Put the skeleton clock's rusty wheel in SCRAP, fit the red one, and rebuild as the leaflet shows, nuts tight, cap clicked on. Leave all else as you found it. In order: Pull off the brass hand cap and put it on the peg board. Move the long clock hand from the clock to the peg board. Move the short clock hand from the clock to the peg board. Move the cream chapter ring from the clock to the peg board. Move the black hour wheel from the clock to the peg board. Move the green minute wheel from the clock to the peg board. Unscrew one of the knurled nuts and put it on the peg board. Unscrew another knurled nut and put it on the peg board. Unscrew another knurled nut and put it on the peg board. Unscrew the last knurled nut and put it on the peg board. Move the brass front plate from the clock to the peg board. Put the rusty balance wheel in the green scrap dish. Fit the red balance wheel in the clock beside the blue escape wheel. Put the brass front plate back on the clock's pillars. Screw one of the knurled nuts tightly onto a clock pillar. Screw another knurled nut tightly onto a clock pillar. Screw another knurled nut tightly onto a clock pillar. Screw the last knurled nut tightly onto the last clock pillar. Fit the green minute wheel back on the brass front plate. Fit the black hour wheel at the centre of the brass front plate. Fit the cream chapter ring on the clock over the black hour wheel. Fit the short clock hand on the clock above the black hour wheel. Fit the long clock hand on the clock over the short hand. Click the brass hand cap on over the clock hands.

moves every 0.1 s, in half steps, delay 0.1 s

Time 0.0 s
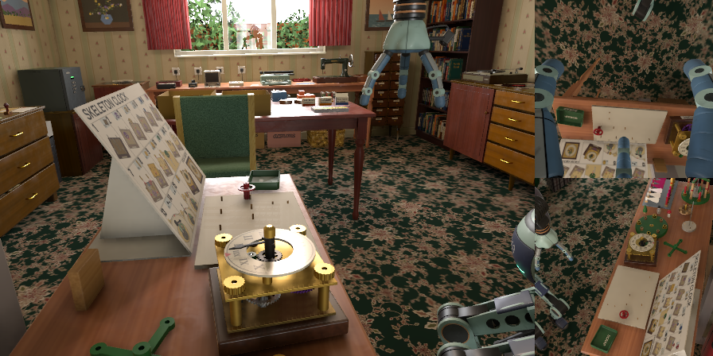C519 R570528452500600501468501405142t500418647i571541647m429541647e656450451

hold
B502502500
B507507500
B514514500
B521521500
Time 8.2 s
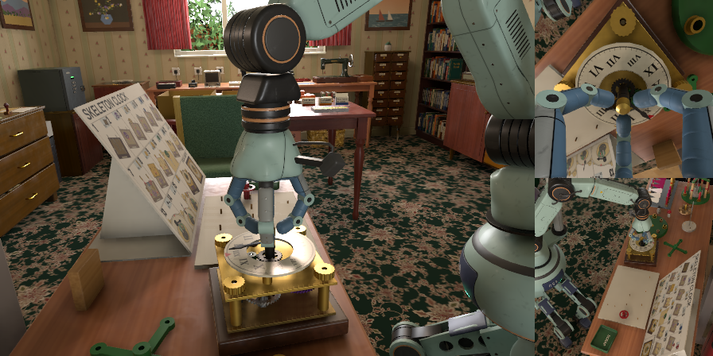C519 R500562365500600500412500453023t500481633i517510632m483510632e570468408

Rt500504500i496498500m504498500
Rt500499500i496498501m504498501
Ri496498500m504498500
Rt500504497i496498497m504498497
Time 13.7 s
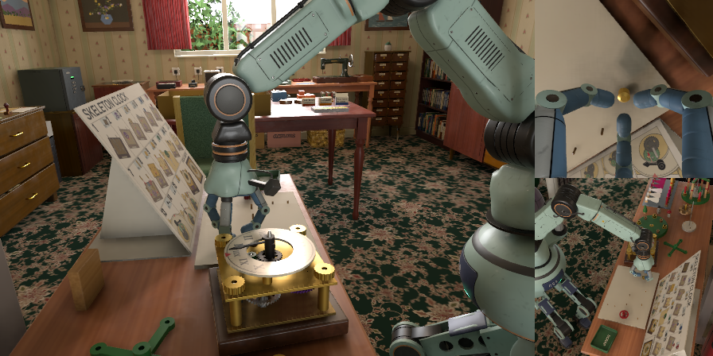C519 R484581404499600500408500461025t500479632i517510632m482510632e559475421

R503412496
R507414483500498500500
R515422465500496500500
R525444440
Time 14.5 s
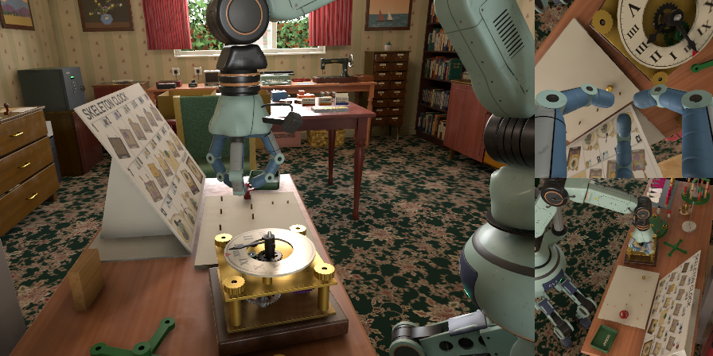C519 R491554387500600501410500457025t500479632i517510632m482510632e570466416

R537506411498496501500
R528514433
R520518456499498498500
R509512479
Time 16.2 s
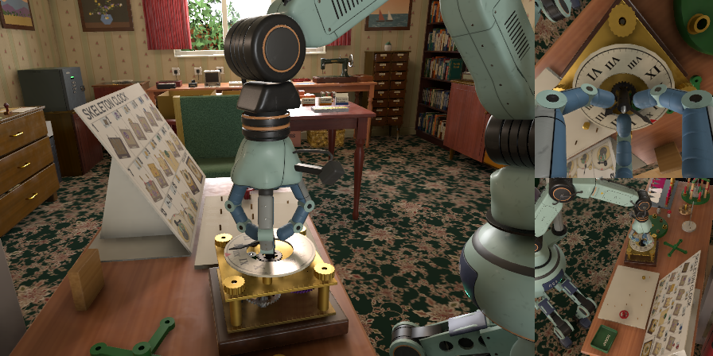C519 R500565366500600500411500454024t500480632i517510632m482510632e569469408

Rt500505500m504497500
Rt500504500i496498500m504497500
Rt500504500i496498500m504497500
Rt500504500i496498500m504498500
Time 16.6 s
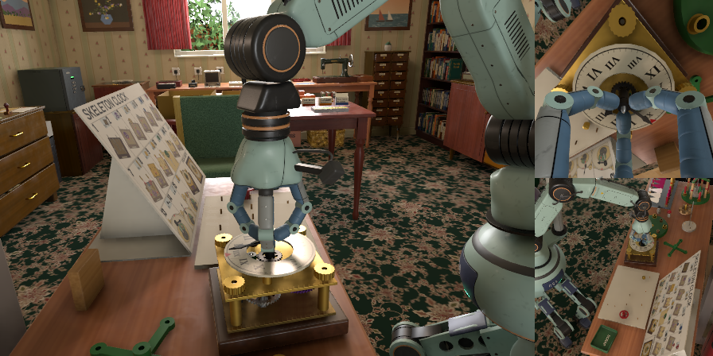C519 R500565366500600500411500454013t500486633i513507633m487507633e569469408

Rt500500499i499499499m501499499
Rt500502498i496498497m504498497
Rt500503496i495497495m505497495
Rt500503497i495497496
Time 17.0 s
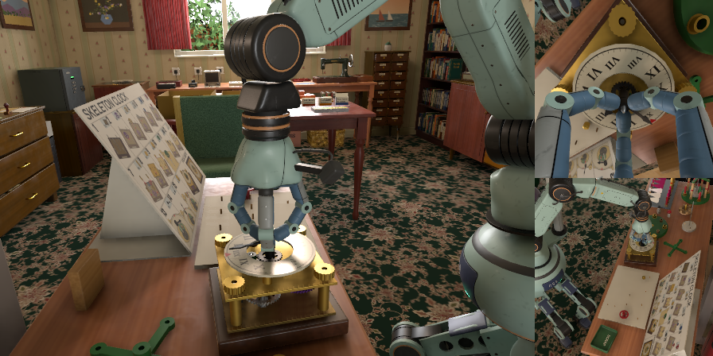C519 R500565366500600500411500454011t500487632i512507632m488506633e569469408

Rt500503498m505498497
Ri496498498m504498498
hold
hold
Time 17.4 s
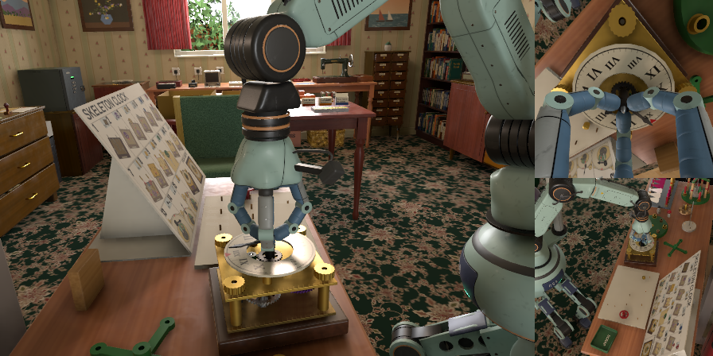C519 R500565366500600500411500454010t500487632i511506632m489506632e569469408

R500486500
R501472502
R498466510498502501500
R494470523500506500500
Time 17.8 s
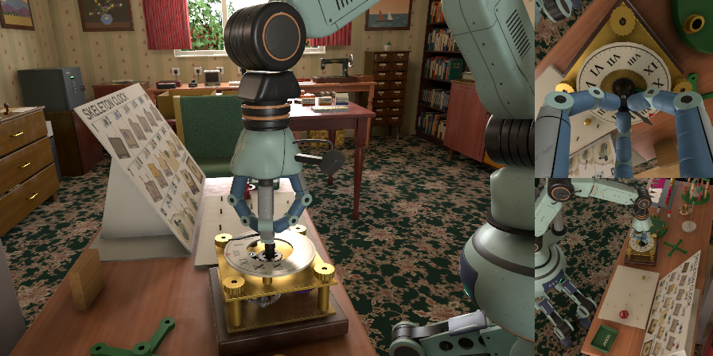C519 R500561366500600500411500454010t500487632i511507632m489506632e570468409

R484478556500512500500
R478486586500516500500
R474494604500520500500
R472498610500520500500
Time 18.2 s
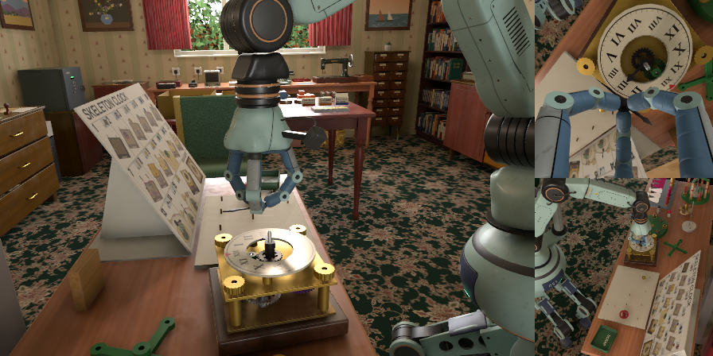C519 R496557380500600499407499463010t500487632i511507632m489506632e572466414

R471502608502520499500
R471500608502520499500
R471500608503520501500
R473500607501520502500
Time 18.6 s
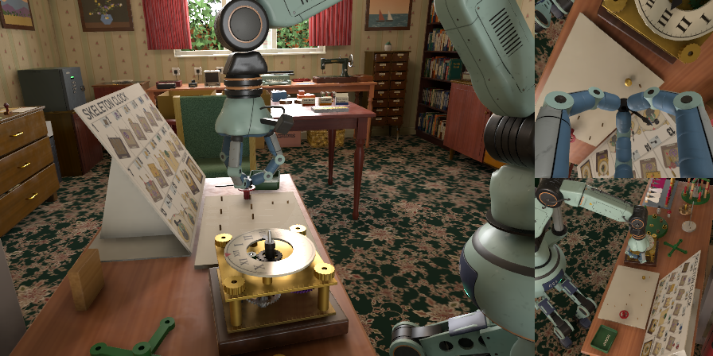C519 R490557404500600499402500478010t500487632i511507632m489506632e571465422

R471500608500520500500i496497497
R471502608502520499500
R472512605503520501500
R474526600501520502500
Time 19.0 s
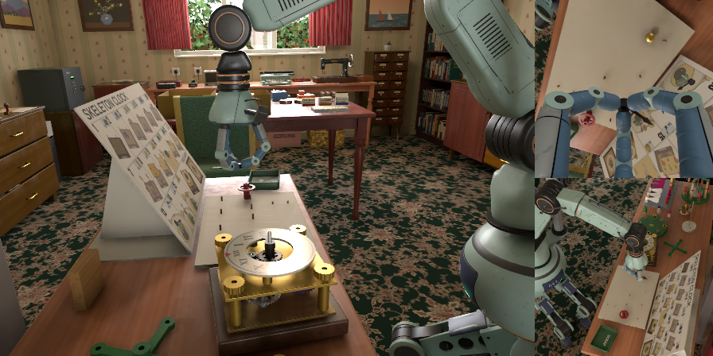C519 R484557428500600499400500493010t500487632i511506632m489506632e568467429

R479550577500520500500
R486576550502520499500
R492592524503518501500
R497594508501516502500
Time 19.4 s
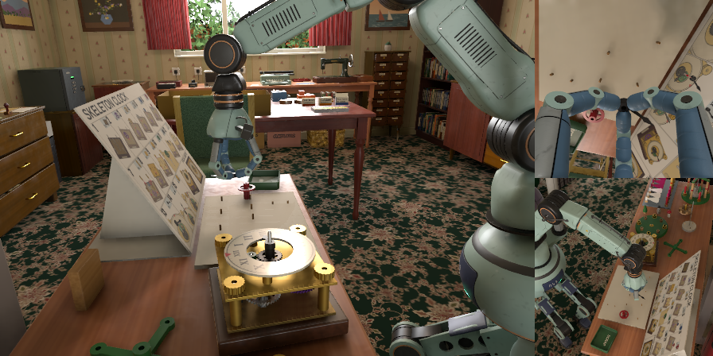C519 R480570442500600499400501508010t500487632i511506632m489506632e562473435

R500584500501512502500
R499568498
R499548498500502500500
R500528500
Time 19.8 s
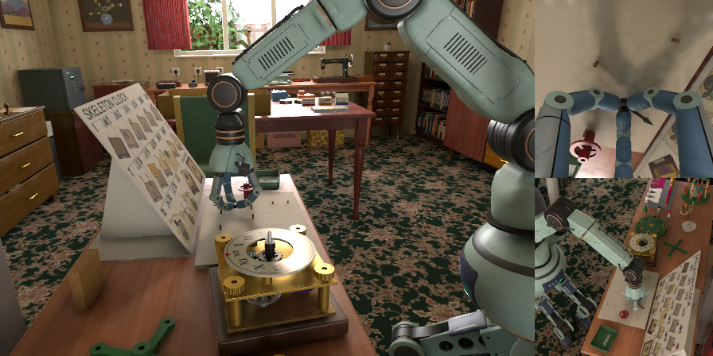C519 R480587443500600500401500515010t500487632i511506632m489506632e556479436

hold
hold
R502500499
hold
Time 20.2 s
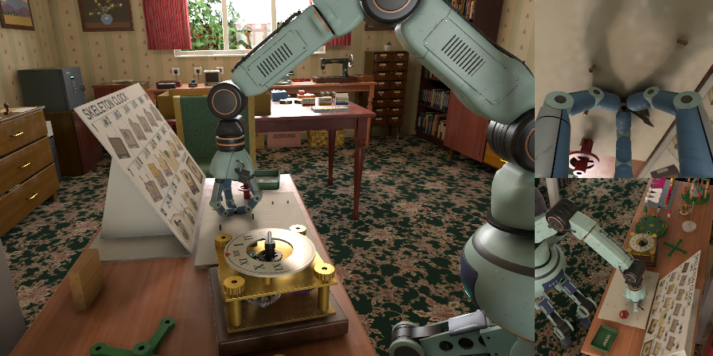C519 R480589443500600500401500515010t500487632i511506632m489506632e555481436

R500500500
R500502500
R500504500
R500506500
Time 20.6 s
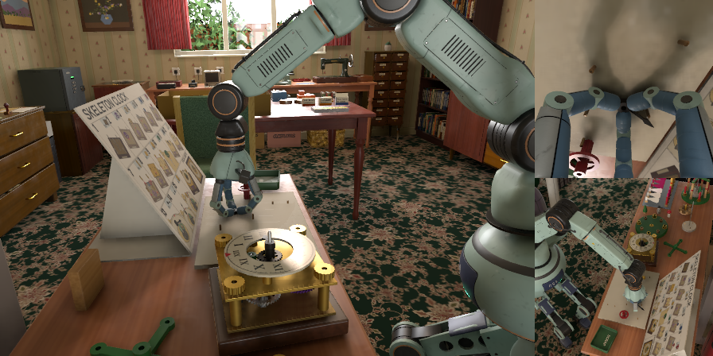C519 R480589443500600500401500515010t500487632i511506632m489506632e555481436

R500500500
hold
hold
hold
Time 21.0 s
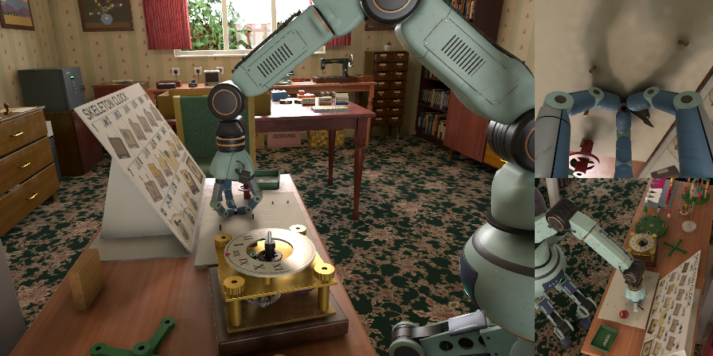C519 R480589443500600500401500515010t500487632i511506631m489506632e555481436

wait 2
Rt500501499i498498499m502498499
Rt500501500i499500500m501500500
Rt500498500i502501500m498501500
R500500500t500496500i504502500m496502500
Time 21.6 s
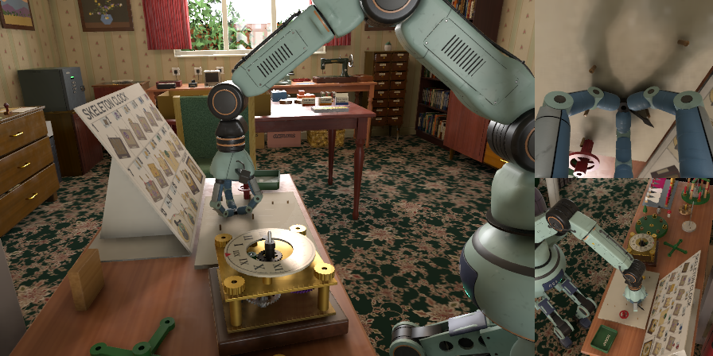C519 R480589443500600500401500515011t500486632i512506632m489506632e555481436

Rt500494500i505503500m495503500
Rm495503500
Rm497502501
hold
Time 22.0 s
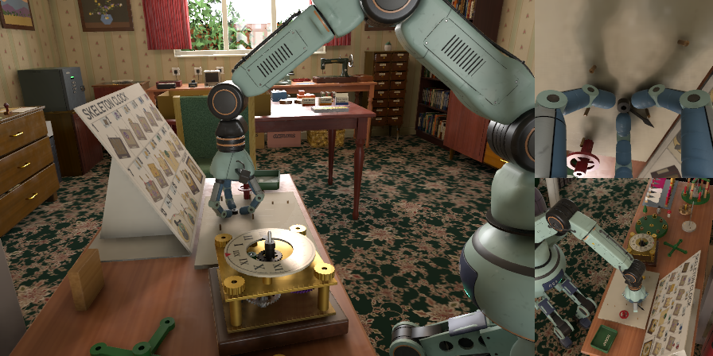C519 R480589443500600500401500515022t500481632i517509632m483509632e555481436

hold
R500498500
R500488500m499501501
R500472500
R500450500500498500500
R500432500500494500500
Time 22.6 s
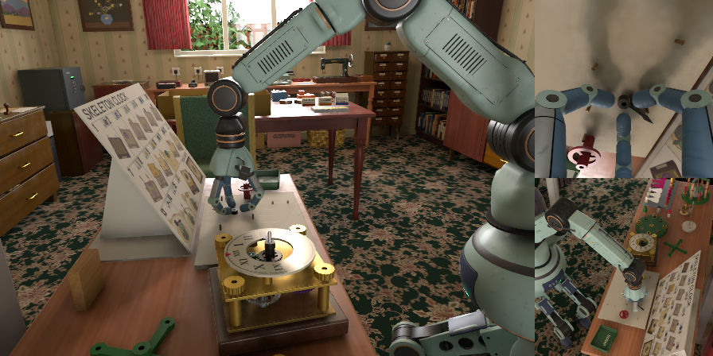C519 R480586443500600500401500515024t500480632i517510632m482510633e556479436

R502420499500488500500
R501414497500484500500
R505414484500482500500
R510418463500482500500
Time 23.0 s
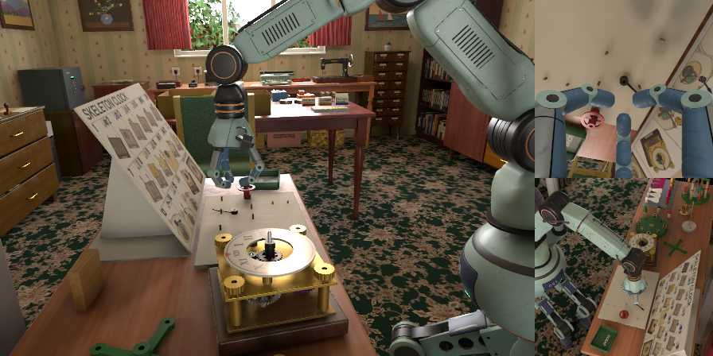C519 R480570442500600500400500507024t500480632i517510632m482510633e561474435

R517438439500482500500
R522464418500482500500
R526484403499482498500
R526496400499480498500
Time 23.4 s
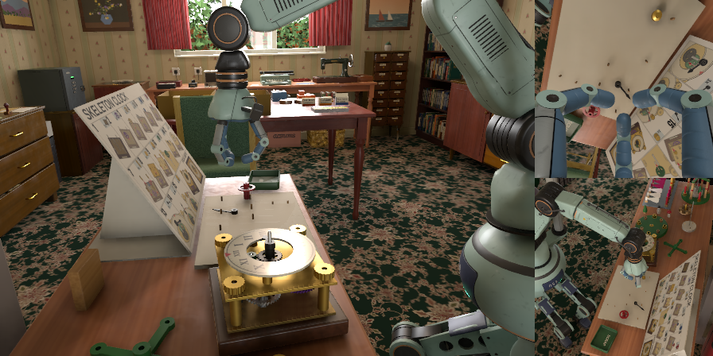C519 R484556430499600500400499493024t500480632i517510632m482510633e568468430

R526500400500480500500
R526500400500482500500
R527500397499482498500
R526500396499480498500
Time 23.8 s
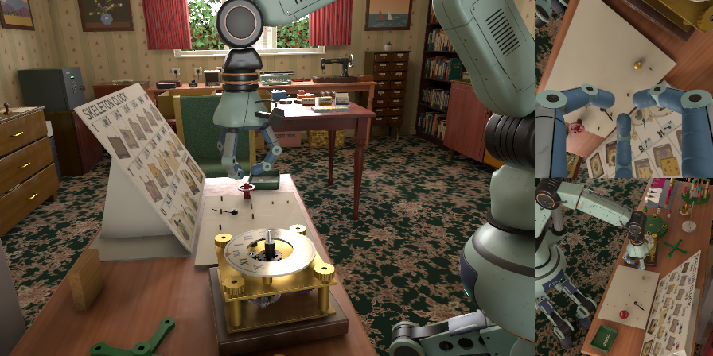C519 R489555408499600500402499479024t500480632i517510632m482510633e571465424

R526500396498480501500
R527500397498480501500
R528500399497480499500
R526504403499482498500
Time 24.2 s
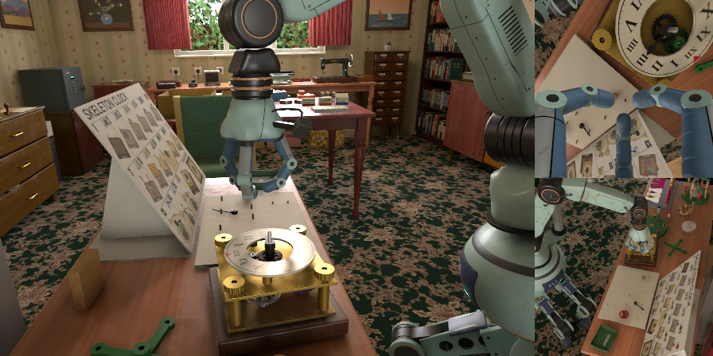C519 R495555385499600500406499465024t500480632i517510632m482510633e573465417

R520510415500484500500
R514516441500488500500
R508514469497492499500
R504508486
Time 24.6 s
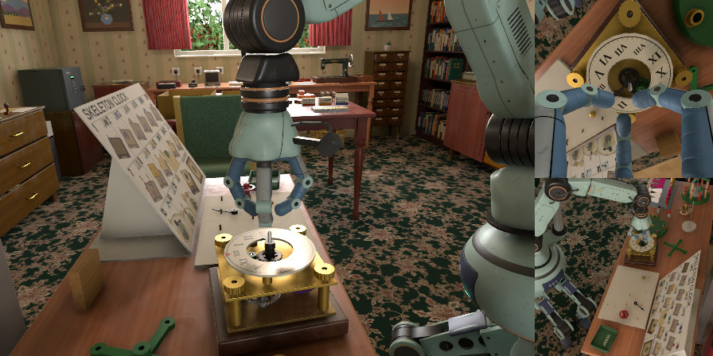C519 R500557367500600501411500454024t500480632i517510632m482510633e571467410

R501502497
hold
hold
R500520500
R500538500
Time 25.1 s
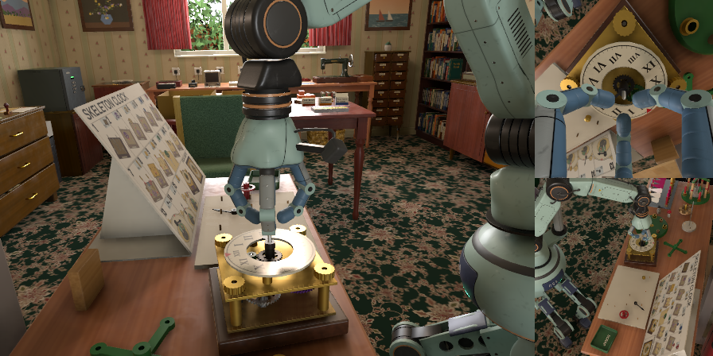C519 R500558366500600500412500452024t500480632i517510632m482510633e571467409

R498540501
R498530501
R500518500
hold
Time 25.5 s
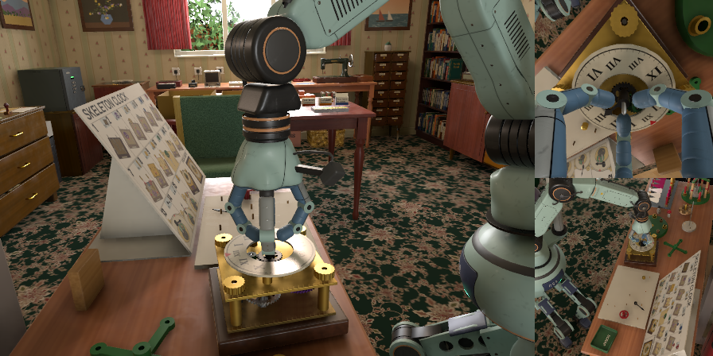C519 R500566366500600499412500452024t500480632i517510632m482510633e569469408

hold
hold
R500500500t500505501i496498501m505497500
hold
Rt500505500i496498500m505497499
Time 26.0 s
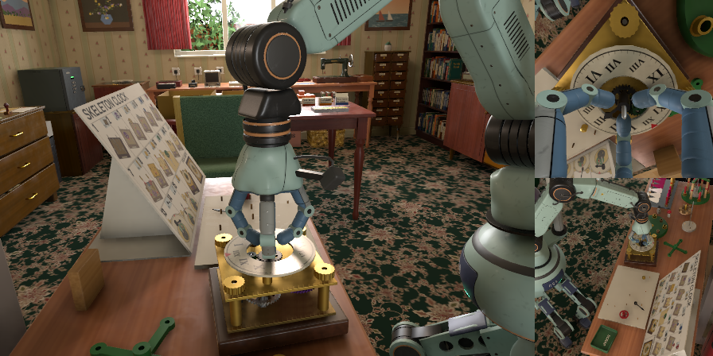C519 R500567366500600499412500452022t500481632i517509632m483510633e569469408

Rt500504500i495497500m505497500
Rt500504500i495497500m505497500
Rt500502500i498499500m501500500
Rt500501498i497499497m503499497
